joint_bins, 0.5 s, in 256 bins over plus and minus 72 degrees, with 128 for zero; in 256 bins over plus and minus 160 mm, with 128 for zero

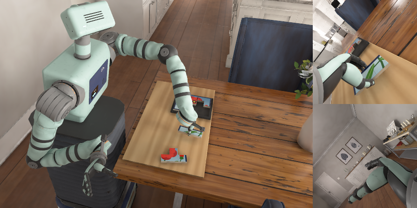R joints -19 11 -11 144 65 97 -49, 298 -410 983, 83 -54 13, -54 -84 2, 81, tips 13 -10 103, 18 89 104, 3 90 105. L joints 110 14 -122 68 -107 99 -57, 534 76 826, 0 0 -100, -10 -100 0, 33, tips 13 -16 104, 17 -62 105, 3 -62 105. Torso joints 215. Base. Camera 572 -854 1733, -18 76 -63, 97 25 3

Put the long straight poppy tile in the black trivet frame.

128 128 128 128 128 128 128 255 128 128 128 128 128 128 128 128 128 120 131 128 101 145 154 141 57 128 128 128 128 128 128 128 128 128 128 128 128 128
